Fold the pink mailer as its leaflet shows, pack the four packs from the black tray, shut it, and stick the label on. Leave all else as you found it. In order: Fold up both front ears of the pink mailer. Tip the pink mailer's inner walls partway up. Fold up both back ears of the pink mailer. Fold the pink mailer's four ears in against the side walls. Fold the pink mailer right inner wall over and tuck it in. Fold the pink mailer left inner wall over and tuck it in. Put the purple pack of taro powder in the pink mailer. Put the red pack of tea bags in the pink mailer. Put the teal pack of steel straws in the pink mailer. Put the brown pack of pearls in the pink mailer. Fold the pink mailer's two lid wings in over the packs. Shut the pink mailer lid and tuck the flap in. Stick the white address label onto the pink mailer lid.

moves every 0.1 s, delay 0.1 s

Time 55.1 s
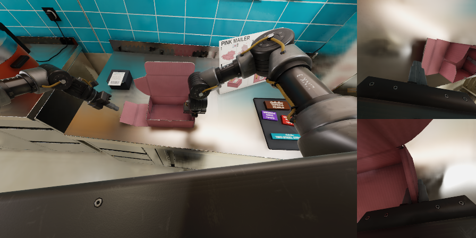C560 R521660353501594534600500496009e569559339 L415651353547588508588453494000e366560294

L510525497
L516513499
L527503500
L537500500
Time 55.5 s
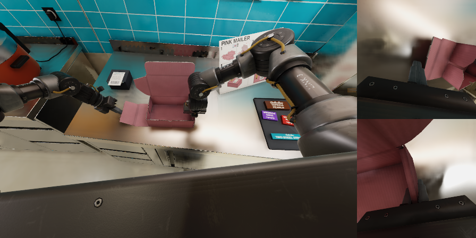C560 R521660353501594534600500496009e569559339 L421659352547588507588453496000e369566296

L539498500
L541498500501500500500e513501513
R500506503 L532488503505499500500
L523473504509498499500
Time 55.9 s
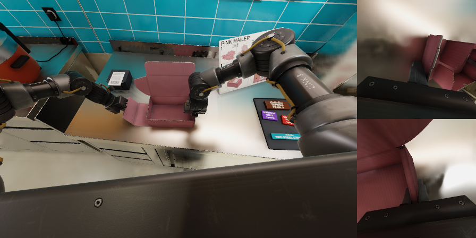C560 R521660353501594534600500496009e569559339 L435658352547588509588453496000e373567299

L524468503512497496500
L529470504513497494519
L533477505513498492500
L535481506512498491523
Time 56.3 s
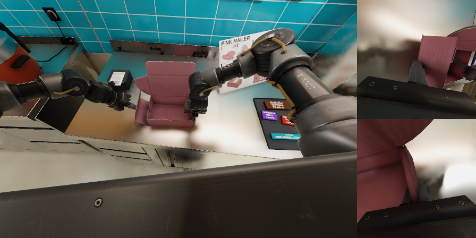C560 R522660354502594534600500496010e569559340 L444645353550583525586450492000e369564297

L532484505508499493500
L527484504505499496525
L523489503502499499500
L521497502501499503520
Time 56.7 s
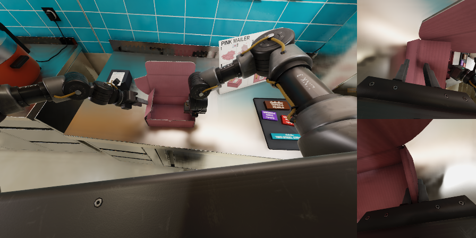C560 R521660353502594534600500496009e569559339 L456639354556576534583445488043e369566296

L518507503501499506500
L517514503502498509500
L512521504502497512500e526502521
L508524504503496515493e531501523
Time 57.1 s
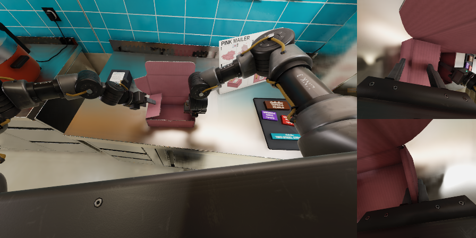C560 R521660353502594534600500496009e569559339 L463641354548580537588453488057e375566302

L503525505502496516500
L498524504501496516472
L494522502500496517500
L495520499500496519490
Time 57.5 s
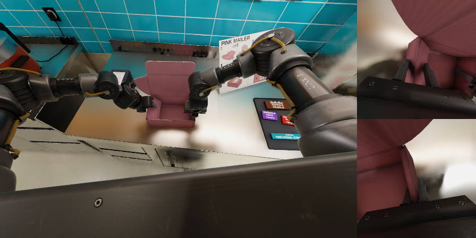C560 R522660353502594534600500496009e569559340 L463650356527587541596474493032e387566310

L494516503500496519490
L491511506500496517481
L493509507499498511500
L496509506
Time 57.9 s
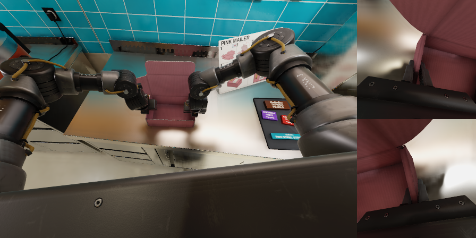C560 R521660354502594534600500496009e568559340 L460654356503590543600498498013e401565318

L496512504500499501495
L497515503
L498518502
L498519502
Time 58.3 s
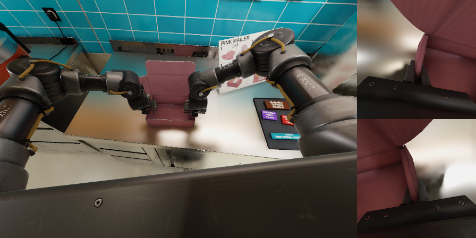C560 R521660354502594534600500495010e569559340 L460656357501590543600500498010e404566319

L498518501
L499517501
L499520501
L499522501
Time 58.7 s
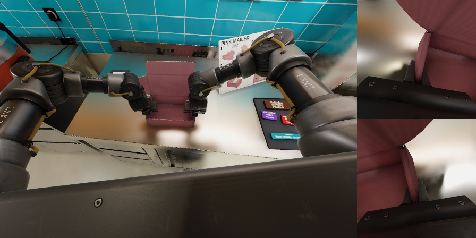C560 R521660354502594534600500495009e568559340 L460658358501591542600500498010e404568319

L498521502
hold
hold
hold
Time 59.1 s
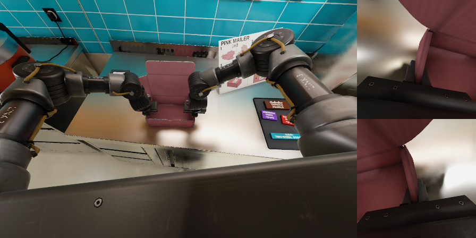C560 R521660354502594534600500495009e568559340 L460659357501592539600500498010e405568319

R500500502502500500512 L499508502502500500512
R501495502501500500526 L500499502501500500526
R501494503 L500497502
L500497501502499500500
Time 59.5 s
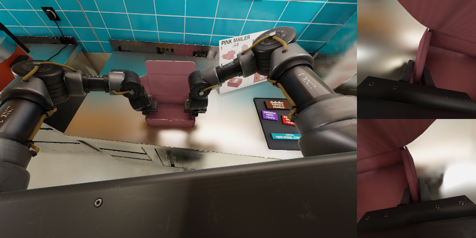C560 R521659353502594534600500495024e569558339 L460658356501593538600500498028e405567318

R501499499
R501496498 L500497499
R500480493502499500500 L500486494501501500500e497489501
R500460487504499500504 L499472489502501500503e494479502
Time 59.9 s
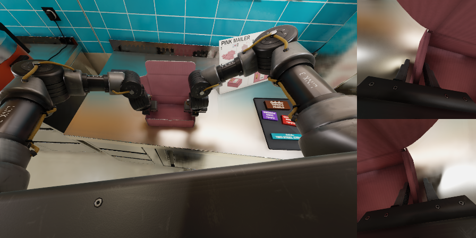C560 R522657353502594535600500496035e569557339 L460657356500592539600500499036e405567318

R501448482505499500500 L498462485e493474502
R503448480505500500500e486453499 L498462484501500500500e494473502
R507462485503504500500e490457498 L499470488501500500500
R514480492499509502500e502471497 L499480492
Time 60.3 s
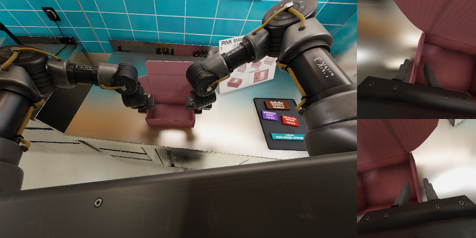C560 R522638346500591542600501497039e567542340 L460643350501591541600500497039e403558319

R526492496494517505500 L497482494e499479501
R538497497491524508500 L495479494498498498500e494471500
R549498496490530511500 L491480495492490493500e484475493
R555499495489533511503 L486485497486481487500
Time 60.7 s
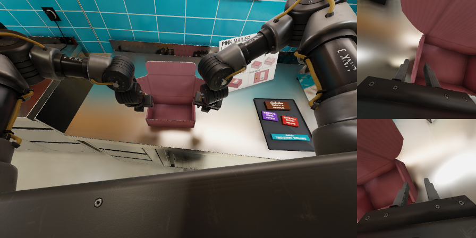C560 R534634344503594534595508470039e576534337 L458635347502592540600498500039e402549318

R559501497490533510500 L482489500483476484500
R561504499491530508504 L479492502482476484500
R564508501493527506500 L479492503482476484500
R567511502495524504505e559508465 L479492503482476483500
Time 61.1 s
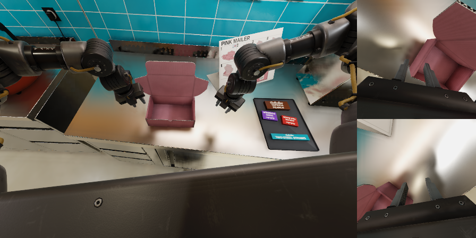C560 R558635343502598520572513431046e606536329 L451631348512597520592481534039e390546313

R569512503496522503500 L479492502482476483500
R568511503496522502504 L479491501483476484500
R567511503496522502500 L479491502483476484500
R566513503496522502505 L479492502483476484500
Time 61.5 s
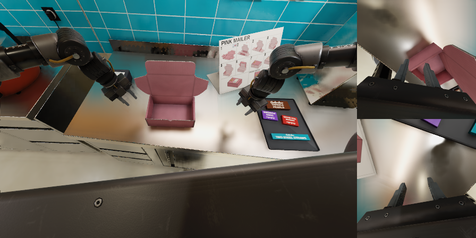C560 R585639345503599513546510412055e628539314 L442627348531595504569475567039e378548306

R568513504496522502500e531519465 L478493503482476483500
R568512504496522502504 L479492503482476483500e482508484
R568512503496522502500 L479492502482476484500
R567511503496522502504 L479491502483476484500
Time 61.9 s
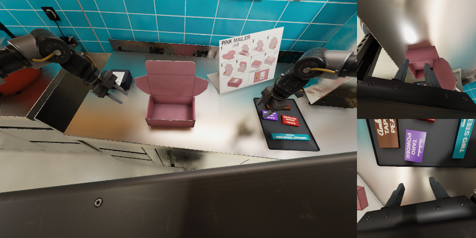C560 R613644346502600506516506401064e642545300 L434624349553585496536482591039e370552299

R564512502496521502500 L480493502484477485500
R556510503497518501500 L482493502486480486500
R536506502498512500500 L488496501491487491500
L495499500496495496500
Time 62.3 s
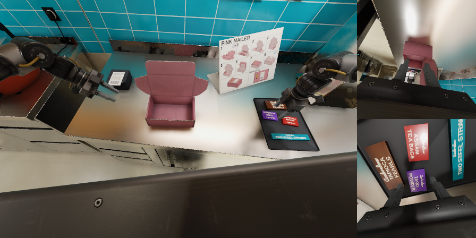C560 R637649347500600500489500401068e645549295 L426621350570572497505499600039e364556292

hold
hold
hold
hold
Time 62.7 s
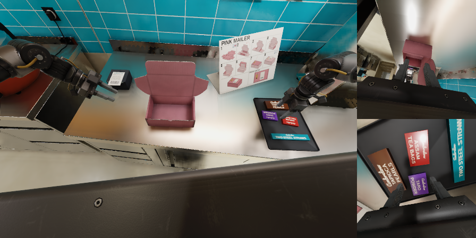C560 R638649347500600500487500401068e645549295 L426620350571570498503500600039e363557291

R500500500
R500499499
R499499498
R499499498
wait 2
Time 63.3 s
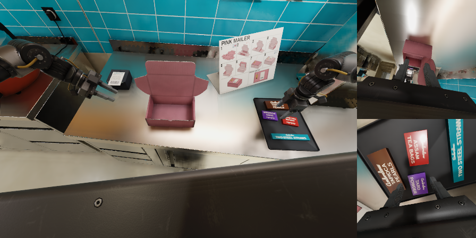C560 R638649347500600500487500401068e646549294 L426620350571571498503500600039e363557291

R494514500500501500500
R489527499500502500500
R490532499
R496527500500501500479
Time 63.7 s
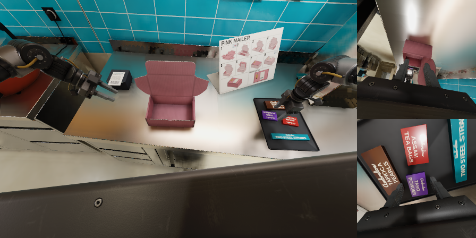C560 R636654347501600500485500401068e644551296 L426620350571571498503500600039e363557291

R500516502
R500505503
hold
hold
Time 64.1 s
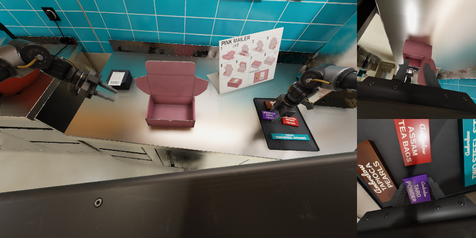C560 R635661347501600500485500401055e643555299 L426620350571571498503500600039e363557291

hold
R500501500501499501490
hold
R500501500500500500500
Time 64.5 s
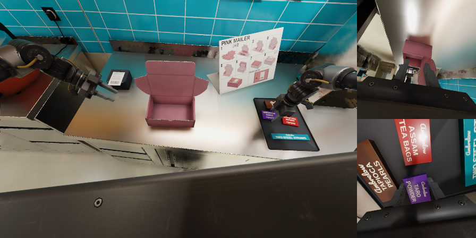C560 R635661347500600500485500401055e643555298 L426621350571571498503500600039e363557291

hold
hold
R499480500
R497462500e508480491
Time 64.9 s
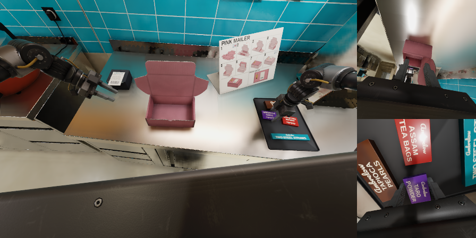C560 R635661347501600500485500401055e642555299 L426621350571571498503500600039e363557291

R490460500e506480493
R480472499500499500500e502486499
R459482499500498500500e497490507
R440487499500497500500
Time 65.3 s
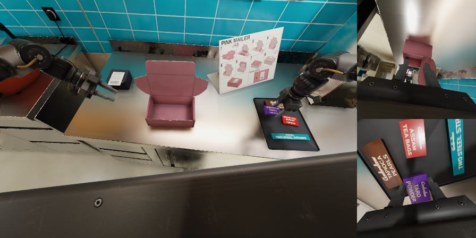C560 R631647347500600501485501401055e645548296 L426620350571571498503500600039e363557291

R429489499499497500500
R428489499499497501500
R428489499500497501500
R428489498500497501500e467492535
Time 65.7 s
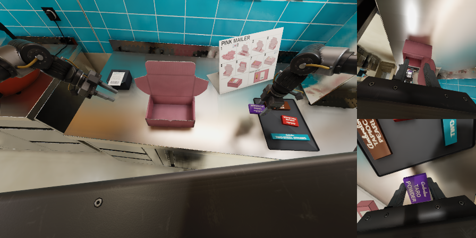C560 R605643347501600500489500401055e638546304 L426621350571571498503500600039e363557291

R427489498500497500500
R428489499499497500500
R428489499499497500500
R428490499500497501500
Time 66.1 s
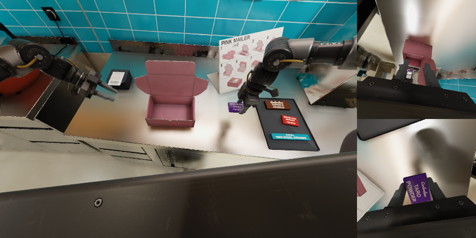C560 R576638346501600501493501400055e623543319 L426620350571571498503500600039e363557291

R428492500e441496532
R428495501500499500500e436495530
R427498502500499500500e431492526
R426501503e430493521
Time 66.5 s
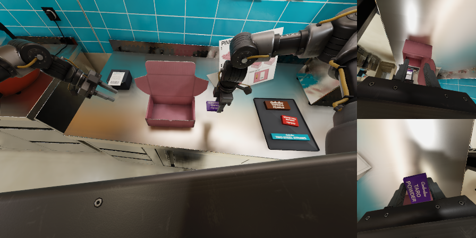C560 R547635346501600500496500400055e600542332 L426620350571571498503500600039e363557291

R427501504e431497515
R428501504e431502509
R429501504e432505504
R429501504e432504499
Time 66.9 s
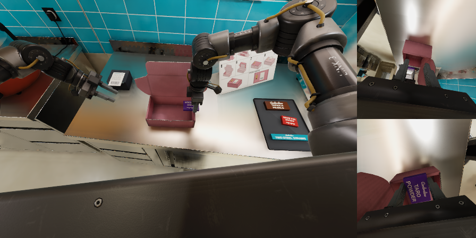C560 R517636348501600500497500400055e571541339 L426621350571571498503500600039e363558291

R427501504
R432502503
R455500502
hold
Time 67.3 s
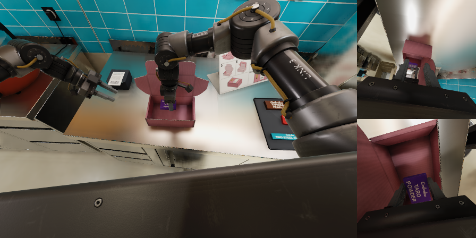C560 R489636349501600500497500400055e543543337 L426620350571571498503500600039e363557291

L502499500
R503500500
hold
R500511500
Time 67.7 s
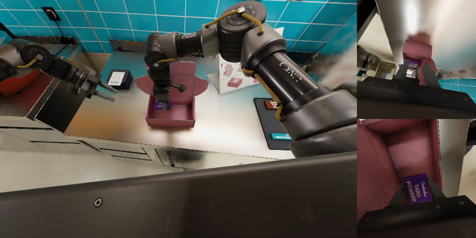C560 R484636349500600500496500400055e538544336 L426620350571571498503500600039e363557291

R499531500
R500547500
R502552501
R502544501500500501500
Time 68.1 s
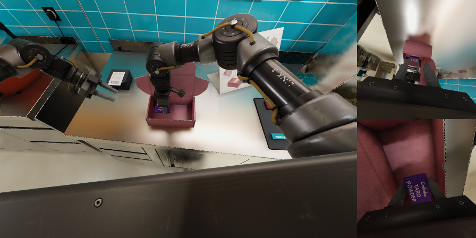C560 R484647349501600500497500400055e537551335 L426620350571570498503500600039e364557291

R502532500e495520497
R500518499500500500513
R500507499
hold
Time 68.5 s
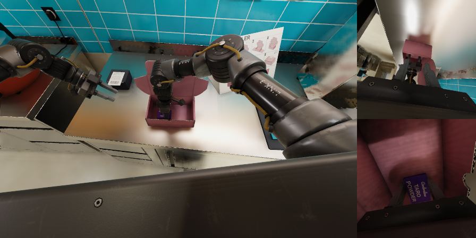C560 R484661349500600500497500400055e534561333 L426620350571571498503500600039e363557291

hold
hold
hold
hold
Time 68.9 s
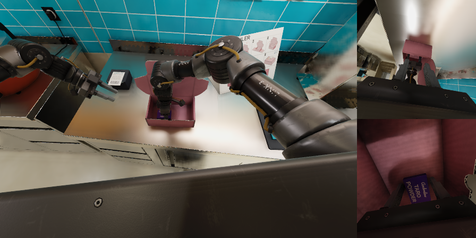C560 R484661349500600500497500400068e534561333 L426620350571571498503500600039e363557291

hold
hold
hold
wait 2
R501476500
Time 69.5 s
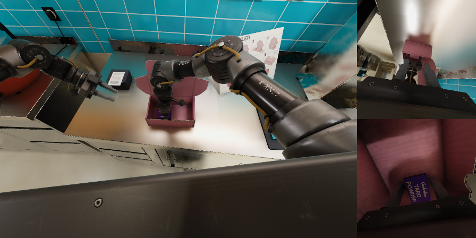C560 R484661349500600500497500400068e534561333 L426620350571571498503500600039e363557291

R501453500
R502443500
R504449498500500500500
R510462499
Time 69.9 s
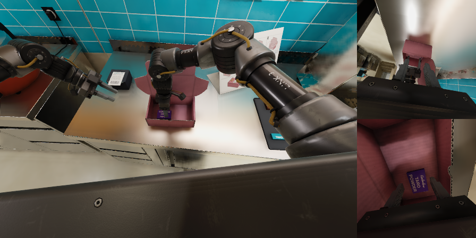C560 R485647349500600500497500400068e538551335 L426620350571570498503500600039e363557291

R520478499e522480505
R541490498
R561496497
R572499496
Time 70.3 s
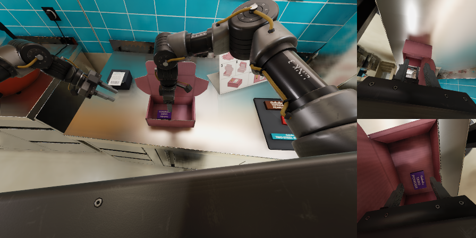C560 R493636349500600500497500400068e549543338 L426621350571570498503500600039e364557291

R574500496e570495500
R572500495e568494495
R572499495e568494490
R572499495
